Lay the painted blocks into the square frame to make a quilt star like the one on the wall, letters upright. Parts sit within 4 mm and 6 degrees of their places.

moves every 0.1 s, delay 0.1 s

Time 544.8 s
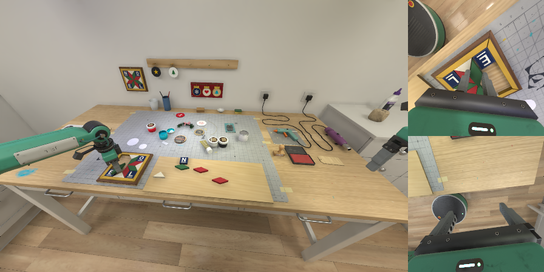C537 R634578311500600499600500495110e661559230 L396632358500600498439501579028e346560282

hold
L501499499
hold
hold
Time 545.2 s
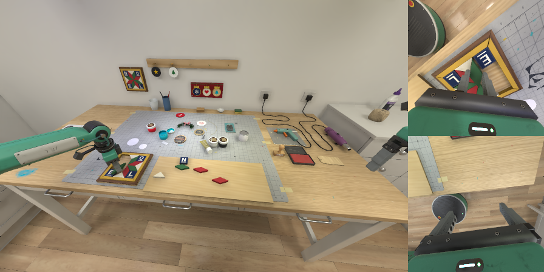C537 R634578311500600499600500495110e661559230 L396632358500600498439501579028e347560282

hold
L499500499
L499503499
L500505499
L500505499
L500504499
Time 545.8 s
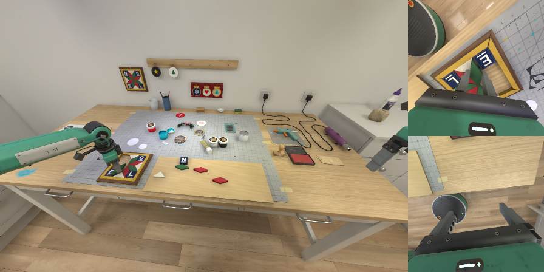C537 R634578311500600499600500495110e661559230 L396634358500600498439501579028e347561282

L500504499
L500504499
hold
L499501499
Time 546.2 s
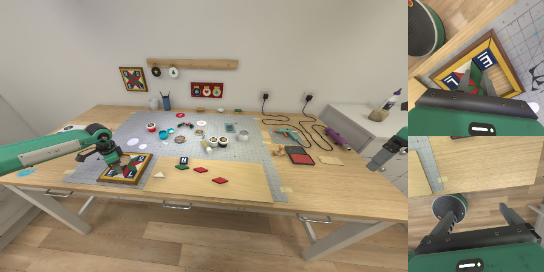C537 R634578311500600499600500495110e661559230 L396636358500600498439501579028e347561282

L499500498
hold
hold
hold
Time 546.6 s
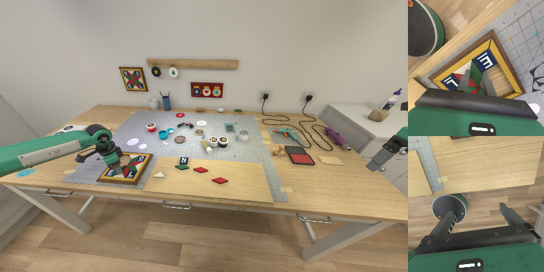C537 R634578311500600499600500495110e661559230 L396636358500600498439501579028e347561282

L500499499501499500510
L500499499501499500508
hold
hold
L500496500
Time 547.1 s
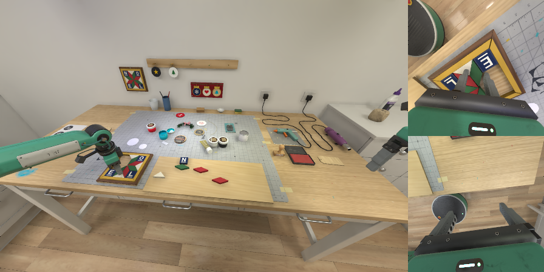C537 R634578311500600499600500495110e661559231 L396636358500600499438500579036e346561282

L501491499
L506485499500501500500
L515480499500502500500
L530479500500504499500
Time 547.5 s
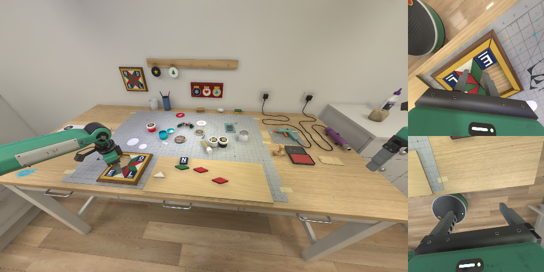C537 R634578311500600499600500495110e661559231 L398632358500600499439500579036e347560283

L545482500500506500500
L556488501500507500500e520493533
L563495501500507500500e526493539
L567499500500508500500
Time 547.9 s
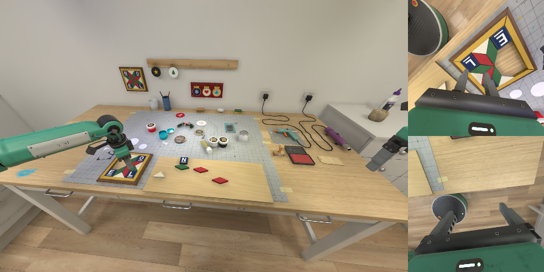C537 R634578311500600499600500495110e661559231 L422625359500600499447500585036e355557295

L567499500500508500500
L566499500500508500500
L566499500500508499500e542499540
L567501500500508499500e545499538
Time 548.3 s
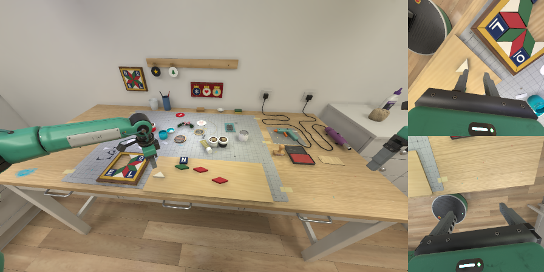C537 R634577311500600499600500495110e660559230 L447625359499600499457500590036e371556313

L566503501501508500500e549500536
L565506501501507500500
L564508501500507499500
L558511500500507499500
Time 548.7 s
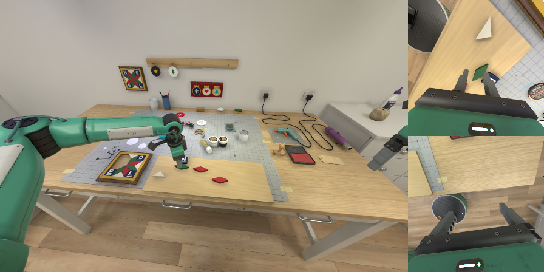C537 R634577311500600499600500495110e660559231 L480627359499600499468500595036e393557327

L546511500501506499500
L531510500501504499500
L516507499500502500500
L505504499500501500500
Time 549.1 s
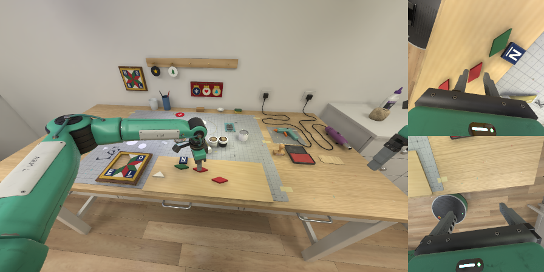C537 R634577311499600499600500495110e660559231 L494631359499600500474500597036e407560332

L501501499
hold
hold
hold
hold
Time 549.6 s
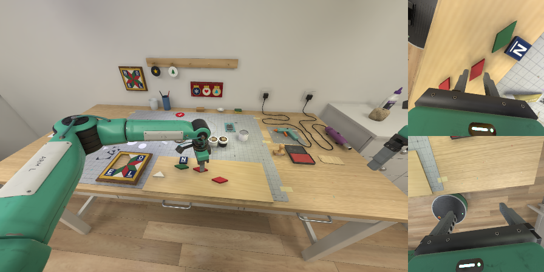C537 R634577311499600499600500495110e660559231 L495632359499600500475500597036e407561332

hold
L497500499
hold
hold
hold
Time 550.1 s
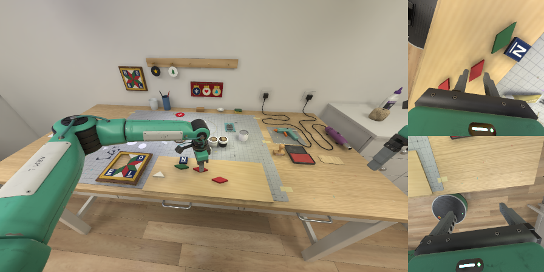C537 R634577311499600499600500495110e660559231 L495632359499600500475500597036e407561332

L499503499
L499508499
L499509499
L499507499
hold
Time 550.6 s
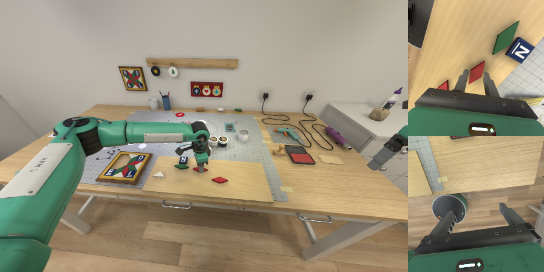C537 R634577311499600499600500495110e660559231 L495636359499600500475500597036e407563332

hold
L499499500500500500487
hold
hold
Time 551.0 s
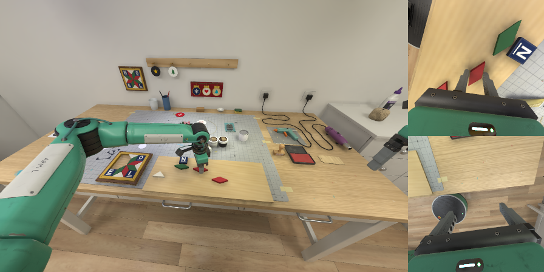C537 R634577311499600499600500495110e660559231 L495636359499600499475500597028e407563332

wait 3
L499494499
L499487499
L497479499
L492476499500499500500
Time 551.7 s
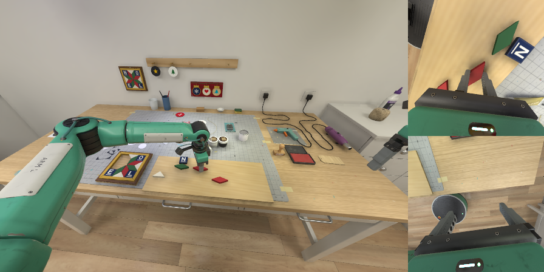C537 R634577311499600499600500495110e660559231 L495633359499600499475500597028e406560332

L479478499500497500500e483486494
L465483500500496500500
L451491501500495499500
L440497501500494500500
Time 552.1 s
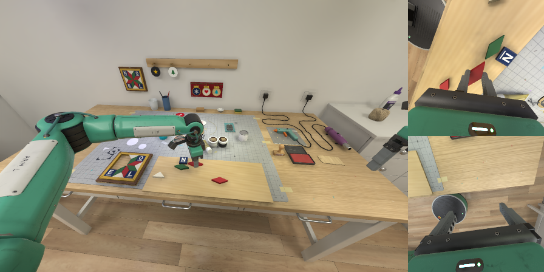C537 R634578311499600499600501495110e660559230 L484625359499600500471500596028e394557327

L434499502500493500500
L434499502500492500500
L434499501500492500500e456498468
L433499501500493501500e459497466
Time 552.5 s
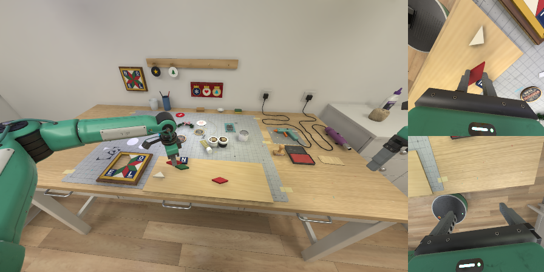C537 R634578311499600499600500495110e660558230 L457625361500600500460500592028e373557314

L432500502500493501500e462500465
Re500501503 L434501502499493500500e467503466
L434501502499492500500e470502465
Re500502503 L434504502500492500500e474504467
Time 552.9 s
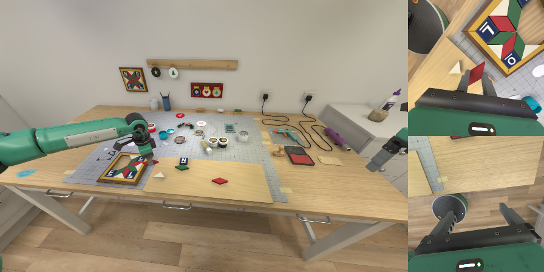C537 R634578311500600499600500495110e661560231 L428626363500600499451501587028e358557299

L435505502500493501500e477503468
L437508501500493501500e482504473
L447511501500494501500e487506479
L460510501500496500500e492504486
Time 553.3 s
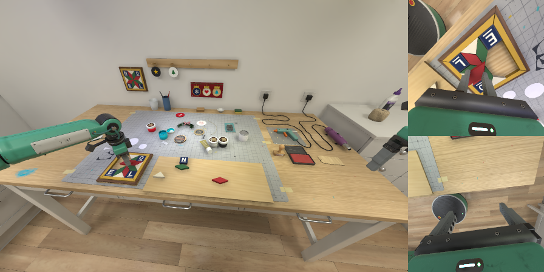C537 R634578311500600499600500495110e661559231 L401629364500600499441501581028e349559286

L476508500500497500500e496503493
L488504500e498501496
L496501500
hold
